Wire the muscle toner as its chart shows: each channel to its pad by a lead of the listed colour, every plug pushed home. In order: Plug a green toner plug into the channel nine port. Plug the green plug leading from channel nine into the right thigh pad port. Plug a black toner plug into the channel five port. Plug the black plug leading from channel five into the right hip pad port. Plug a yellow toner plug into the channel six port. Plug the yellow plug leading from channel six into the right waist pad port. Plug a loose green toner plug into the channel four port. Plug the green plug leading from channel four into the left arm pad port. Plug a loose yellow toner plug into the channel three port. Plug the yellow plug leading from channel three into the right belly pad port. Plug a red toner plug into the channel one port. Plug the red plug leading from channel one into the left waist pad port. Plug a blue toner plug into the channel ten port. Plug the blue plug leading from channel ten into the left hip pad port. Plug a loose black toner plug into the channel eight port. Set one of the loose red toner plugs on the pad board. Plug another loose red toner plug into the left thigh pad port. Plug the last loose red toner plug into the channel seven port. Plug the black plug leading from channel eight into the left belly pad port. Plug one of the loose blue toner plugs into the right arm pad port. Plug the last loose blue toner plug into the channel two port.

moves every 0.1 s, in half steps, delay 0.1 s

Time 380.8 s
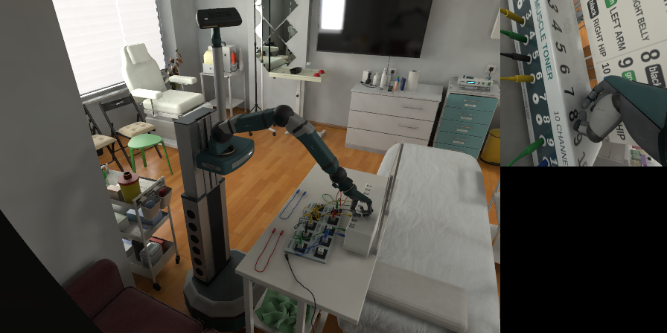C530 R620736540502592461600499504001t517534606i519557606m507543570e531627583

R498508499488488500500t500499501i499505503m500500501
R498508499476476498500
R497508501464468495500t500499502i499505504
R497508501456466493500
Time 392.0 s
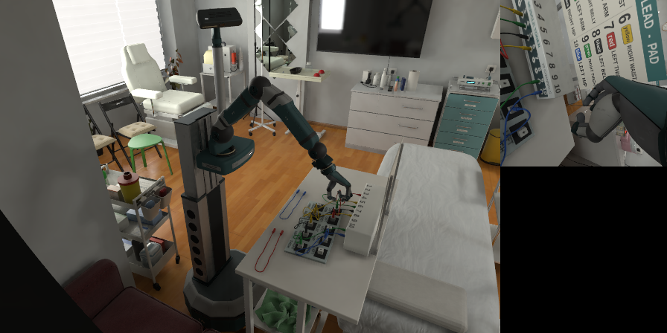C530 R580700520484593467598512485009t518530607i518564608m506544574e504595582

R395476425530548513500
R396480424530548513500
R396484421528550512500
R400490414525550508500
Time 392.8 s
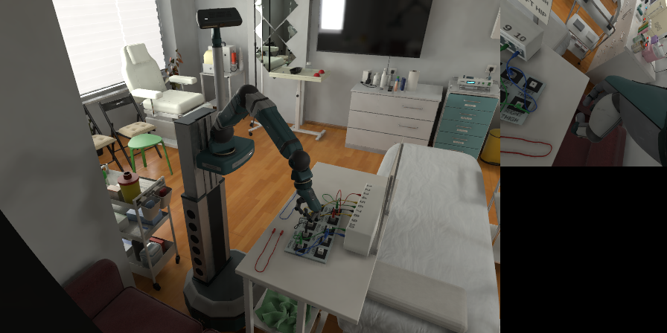C530 R541696487469593521565537433009t518530607i518564608m506543574e493602562

R413512403515542502500
R411510411513542501500
R410510415513542501500
R415508427511536502500
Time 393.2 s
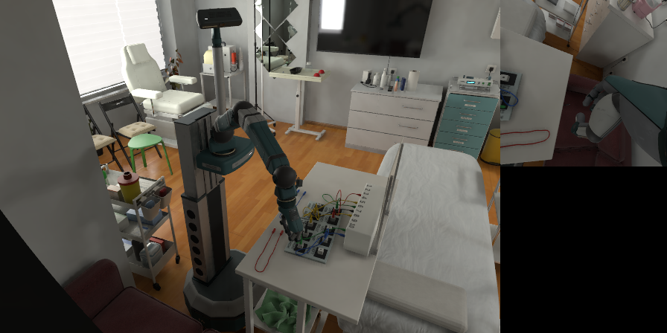C530 R523698469478589540541545421009t518530607i518564608m506543574e487615549

R424508440509530501500
R442506457506524501500
R457504470504518500500
R477502484
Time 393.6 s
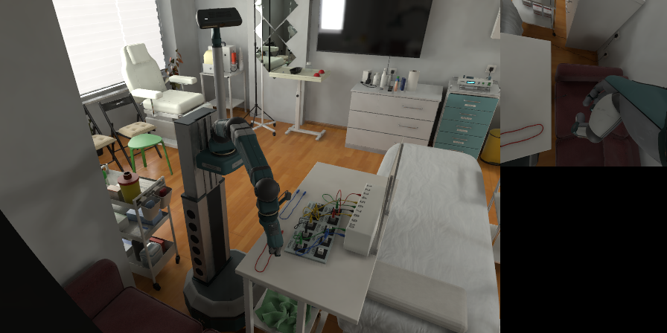C530 R510699459486586548525550417009t518530607i518564608m506543574e482626541

hold
hold
hold
hold
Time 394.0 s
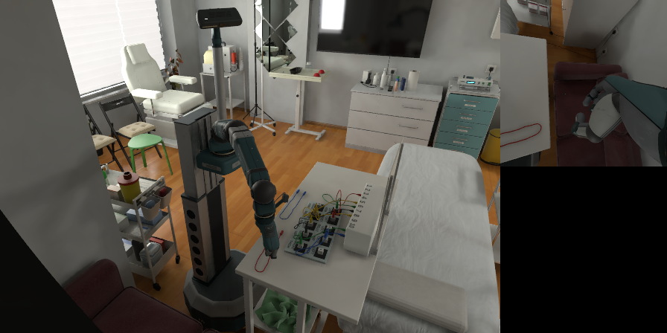C530 R509699458486586548524550417009t518530607i518564608m506543574e481627540

R477508500500502500500
R448518502498506499500
R418528506496508500500
R402536510496510500500
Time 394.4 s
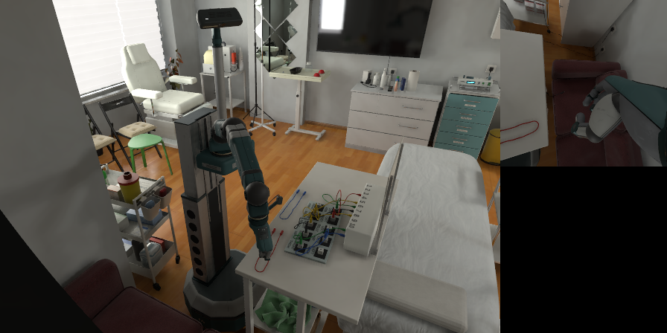C530 R499703459488587547521549415009t518530607i518564608m506543574e476622541

R397540514496512500500
R395540518493512500500
R393540521493510500500
R393540525495510501500
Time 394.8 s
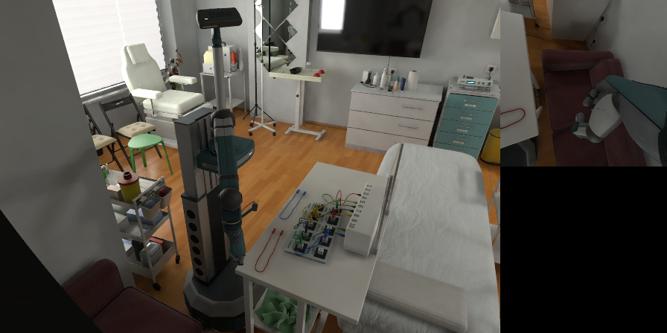C530 R477712462492589545514545412009t518530607i518564608m506543574e466615544

R395542529495512501500
R398544533495512501500
R398544540495512501500
R399542543495512501500
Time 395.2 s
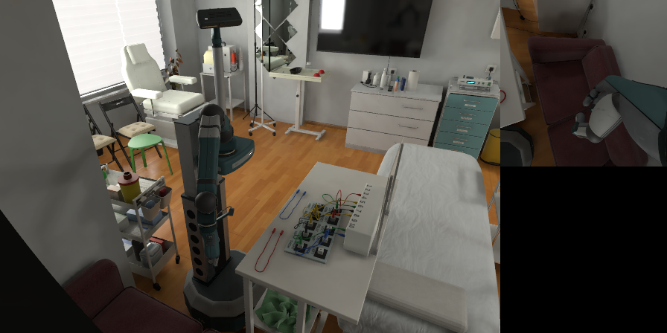C530 R455721469495591542505542409009t518530607i518564608m506543574e456611546

R402542545496512502500
R407542545496512502500
R418538545496510502500
R431532543496508502500
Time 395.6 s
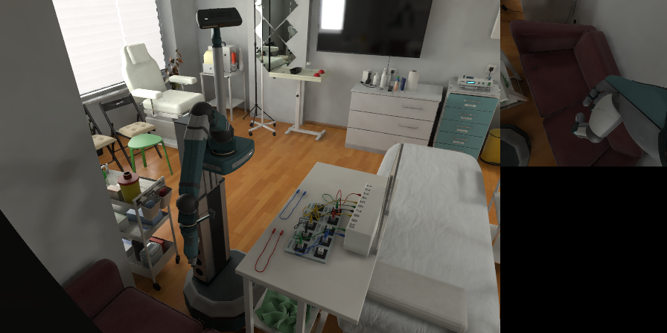C530 R436730479497592539497539408009t518530607i518564608m506543574e447610548

R448526534496506502500
R463518525496504502500
R480510511
R491504504500502500500
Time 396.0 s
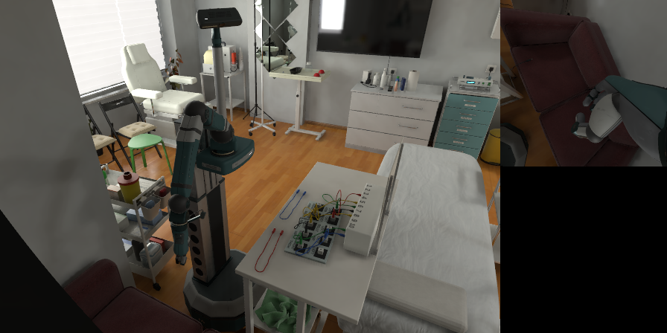C530 R428735484497593537493537407009t518530607i518564608m506543574e442609549

R497500501
hold
hold
hold
R522482499500496500500t499495500i499505500
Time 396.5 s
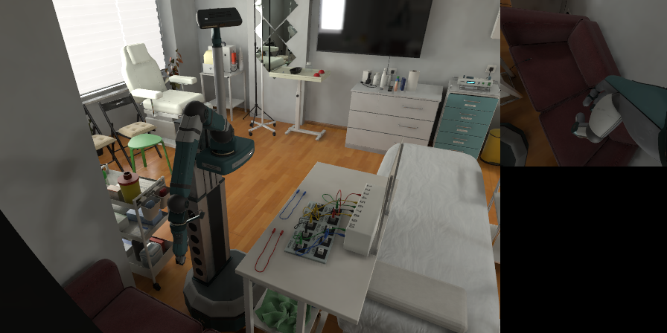C530 R428735484497593537493537407009t518530607i518564608m506543574e442609549

R548462498497492501500
R571444497496488500500
R585432501496486500500
R591426502497486498500
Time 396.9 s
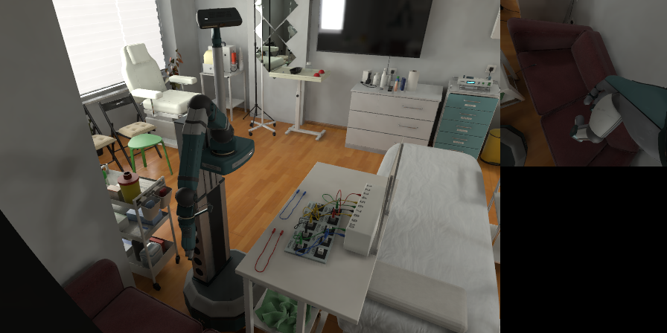C530 R441724484494594534500534406016t517525607i517569608m506543574e450601554

R594424506498486499500
R596424510497484498500
R596424514497484498500
R595422516497486498500
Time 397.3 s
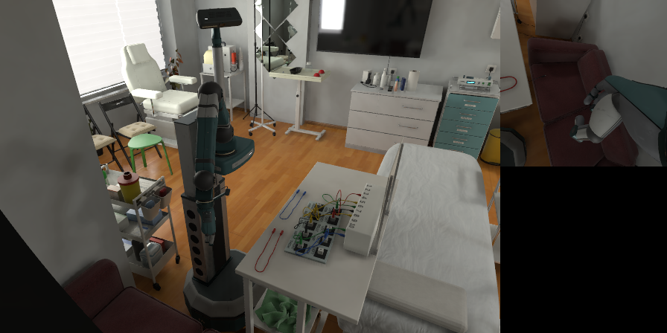C530 R460707486491595531511531406016t517525607i517569608m506543574e459592564

R593422519497486498500
R594424522497484498500
R595428528497484498500
R599434532497482498500
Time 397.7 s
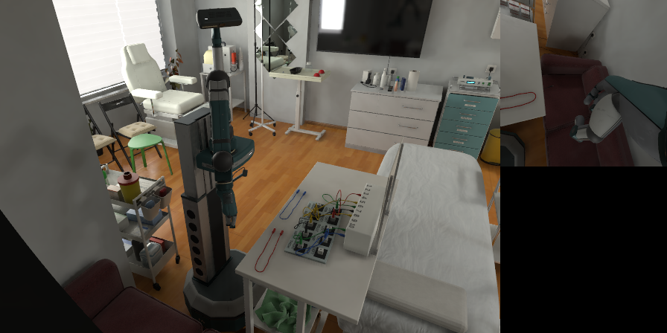C530 R479691490489596526522528407016t517525607i517569608m506543574e465584576

R603442537495480497500
R608456545493480496500
R611468548493478496500
R609474554493476496500
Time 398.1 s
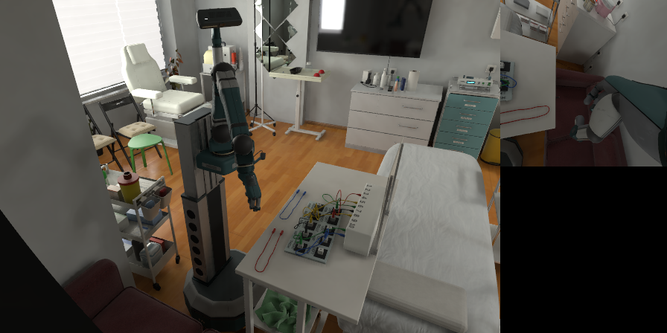C530 R501681499488597519538523410016t517525607i517569608m506543574e469580586

R608478561493476496500
R607478567494476494500
R604476572492476493500
R598474578492476493500
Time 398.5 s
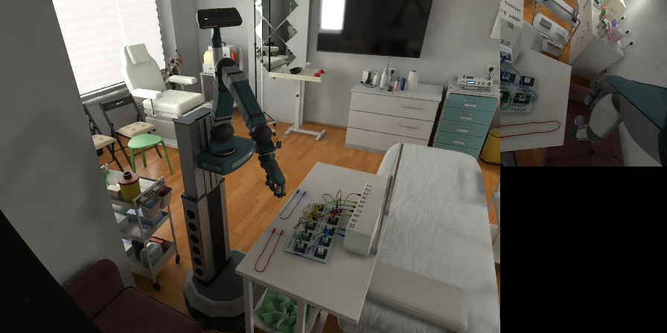C530 R522676512488599512554516417016t517525607i517569608m506543574e472577595

R595476583495476493500
R592476588495476493500
R587476592493476492500
R581476596494476490500
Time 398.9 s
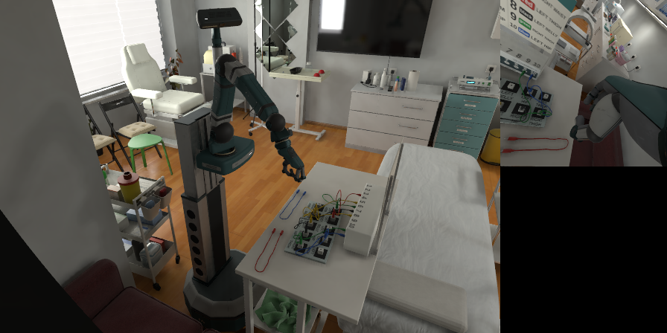C530 R540671529491600505569509428016t517525607i517569608m506543574e471576603

R576476600496476491500
R571476604496474491500
R564476604496474491500
R553478600498478492500
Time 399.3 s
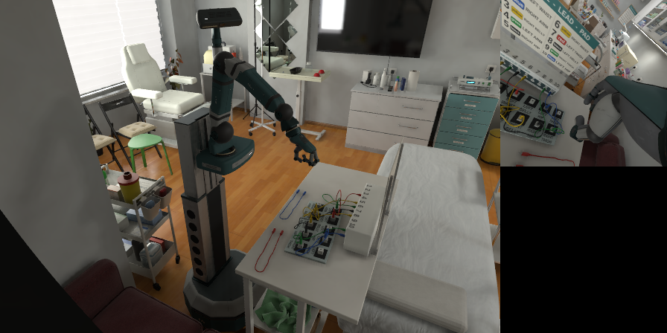C530 R555666549497600500581502442016t517525607i517569608m506543574e467574611

R544480588500480493500
R533486570500484493500
R524490551500490496500
R513496529501494498500
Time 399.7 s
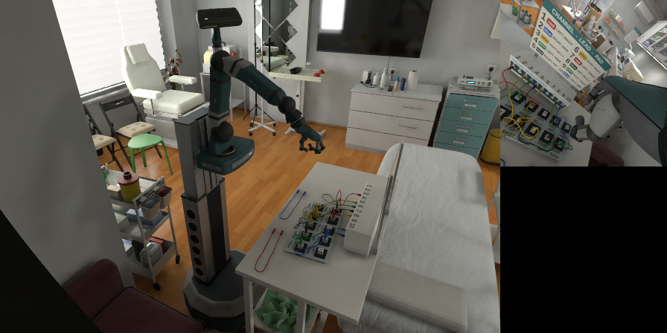C530 R561662563501600499587498452016t517525607i517569608m506543574e463574614

hold
hold
R501500503
hold
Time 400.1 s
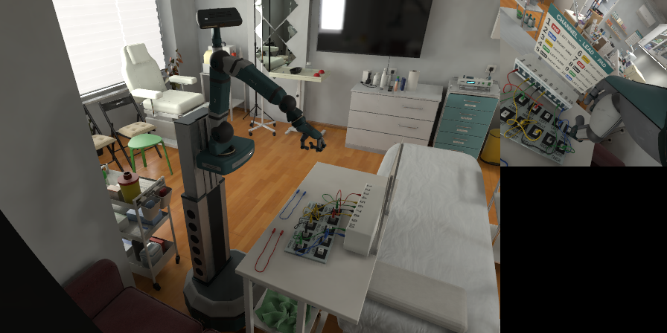C530 R562662564502600499588498453016t517525607i517569608m506543574e463574614

hold
B496500500
B484500500
B468500499
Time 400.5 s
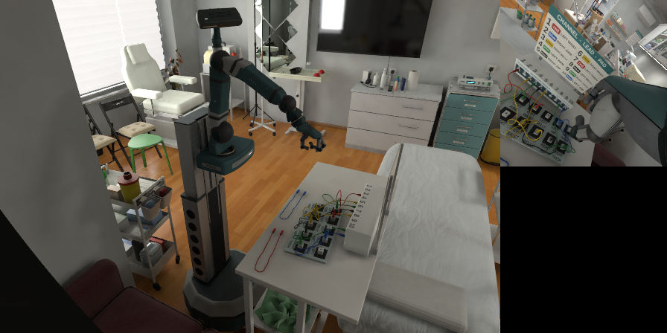C530 R561663565501600499588498452016t517525607i517569608m506543574e461574615

B455500499
B448500499
B447500499
B453500499
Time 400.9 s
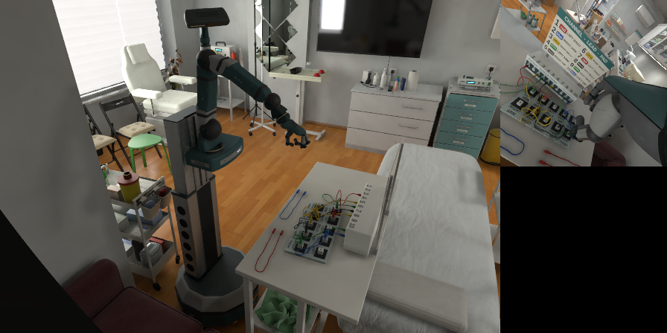C530 R541662576502600499588498452016t517525607i517569608m506543574e443574626

B464500499
B481500500
B494500498
B500500494
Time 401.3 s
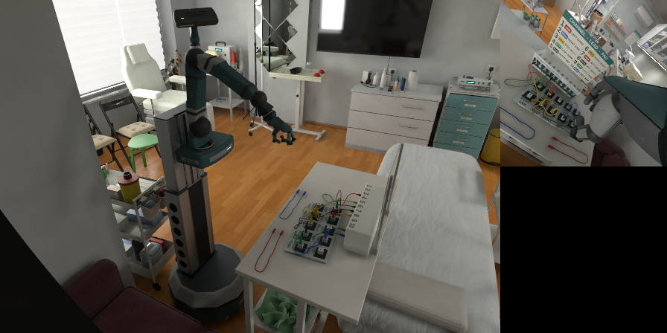C530 R532662581502600499588498452016t517525607i517569608m506543574e434574631

B501500486
B501500479
B500500472
B500500466
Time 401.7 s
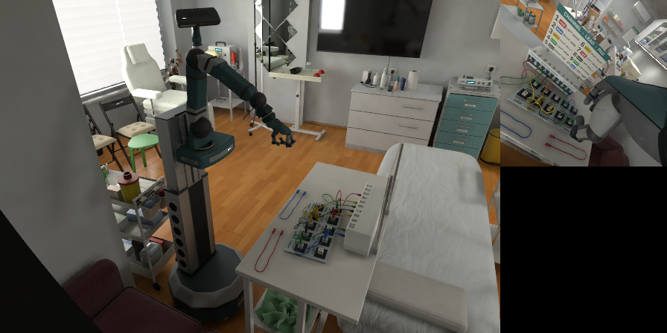C530 R529662574502600499585498447016t517525607i517569608m506543574e434574629

R501500498 B500500460
B500500454
R498500499 B500500448
B500500443
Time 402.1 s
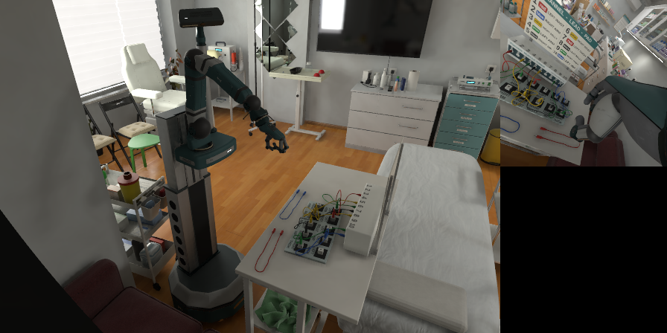C530 R519662560501600498577498436016t517525607i517569608m506543574e433574627

R499500497 B500500438
B500500433
B500500429
B500500425
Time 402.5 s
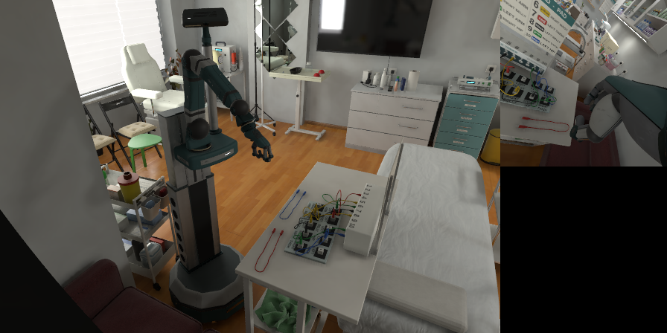C530 R502662541501600498563498422016t517525607i517569608m506543574e430574625

B500500422
B500500419
B500500418
B500500415
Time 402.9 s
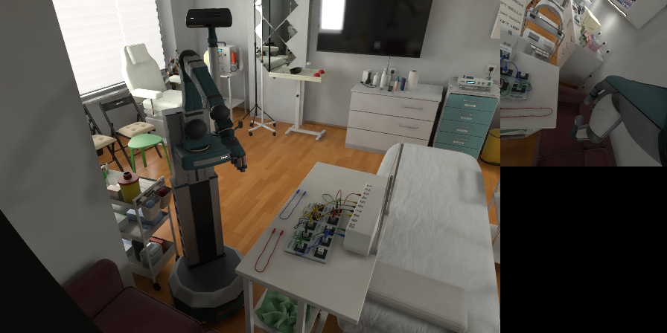C530 R476662524500600498543498410016t517525607i517569608m506543574e426574622

R498500500500502498500 B500500415
B500500413
R498500499500500500500 B500500414
B500500414
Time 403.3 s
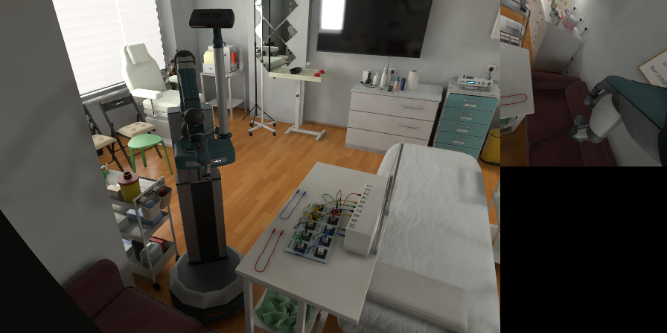C530 R444662513500600498517498402016t517525607i517569608m506543574e421574621

R500500500 B500500417
B500500417
B500500419
B500500423
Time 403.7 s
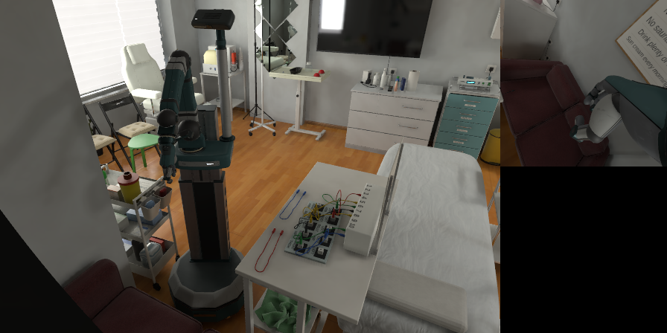C530 R412662510500600498493498400016t517525607i517569608m506543574e416574621

B500500427
B500500430
B500500434
B500500439
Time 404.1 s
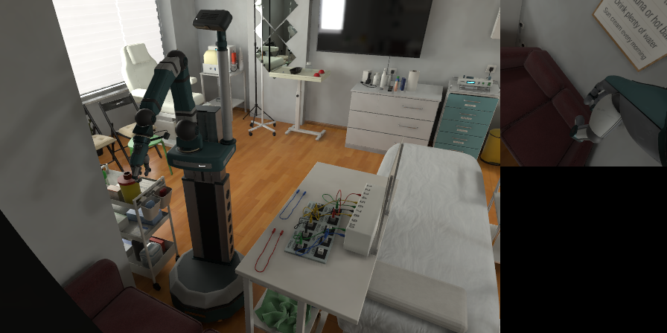C530 R385662514499600498472498404016t517525607i517569608m506543574e412574621

R500500500 B500500445
B500500449
B500500455
B500500462
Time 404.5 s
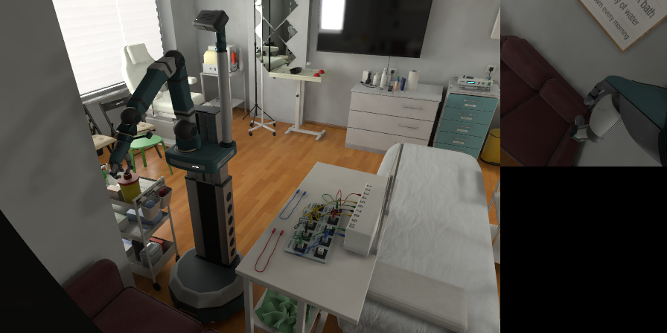C530 R366662521499600498458498409016t517525607i517569608m506543574e409574623

R500500500 B500500468
B500500474
B500500481
R500500500 B500500488
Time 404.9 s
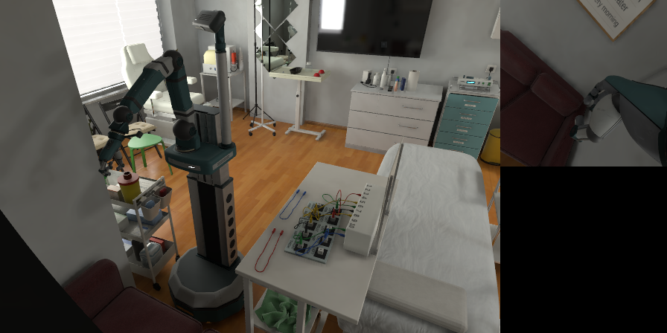C530 R357662525499600498451498413016t517525607i517569608m506543574e408574623

R503500499
B508500499
B522500501
R496502495 B537500501
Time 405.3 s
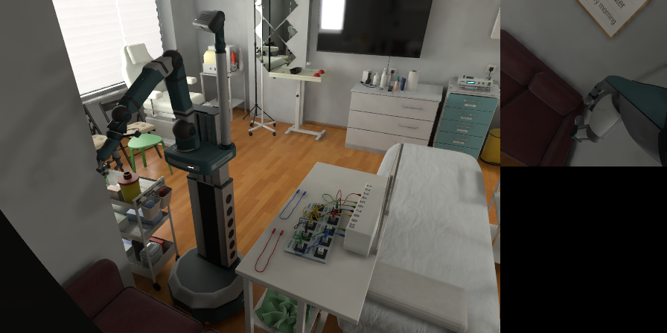C530 R354662524499600498450497414016t517525607i517569608m506543574e406574620

B548500500
B555500500
B555500500
B549500500
